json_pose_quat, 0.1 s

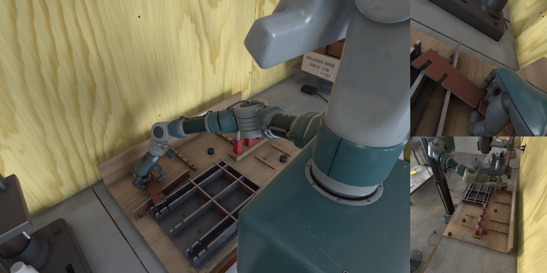R 635 -29 34, -9 -3 -100, 30 95 -5, 29, tips 16 16 107, 16 77 107, 6 44 75, -10 40 66, -22 39 60. Base. Camera 17 239 749, 58 -53 -62, -70 -71 -6
{"arm": {"position": [0.635, -0.029, 0.034], "rotation": [0.041, -0.152, -0.987, 0.021], "gripper": 0.029, "thumb": [0.016, 0.016, 0.107], "index": [0.016, 0.077, 0.107], "middle": [0.006, 0.044, 0.075], "ring": [-0.010, 0.040, 0.066], "little": [-0.022, 0.039, 0.060]}, "base": [0.000, 0.000, 0.000]}

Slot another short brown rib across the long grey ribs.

{"arm": {"gripper": 0.024, "thumb": [0.017, 0.021, 0.107], "index": [0.017, 0.072, 0.107], "middle": [0.006, 0.044, 0.074], "little": [-0.021, 0.039, 0.060]}}
